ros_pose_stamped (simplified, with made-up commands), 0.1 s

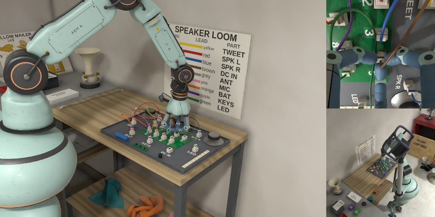R 462 -196 29, 1 8 -100, 87 -49 -3, 7, tips 0 -14 133, 11 8 134, -6 4 129. Base. Camera -412 -900 603, 69 61 -39, 67 -74 2
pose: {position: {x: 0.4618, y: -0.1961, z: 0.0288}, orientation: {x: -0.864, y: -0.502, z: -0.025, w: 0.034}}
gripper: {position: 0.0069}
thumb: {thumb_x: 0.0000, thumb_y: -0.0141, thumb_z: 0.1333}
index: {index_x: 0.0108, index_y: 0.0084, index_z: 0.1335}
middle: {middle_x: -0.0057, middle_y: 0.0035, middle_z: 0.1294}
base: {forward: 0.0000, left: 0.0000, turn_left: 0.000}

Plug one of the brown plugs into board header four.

pose: {position: {x: 0.4617, y: -0.1941, z: 0.0293}, orientation: {x: -0.864, y: -0.502, z: -0.025, w: 0.033}}
gripper: {position: 0.0000}
thumb: {thumb_x: 0.0000, thumb_y: -0.0087, thumb_z: 0.1305}
index: {index_x: 0.0048, index_y: 0.0025, index_z: 0.1288}
middle: {middle_x: -0.0053, middle_y: 0.0032, middle_z: 0.1293}
base: {forward: 0.0000, left: 0.0001, turn_left: 0.000}
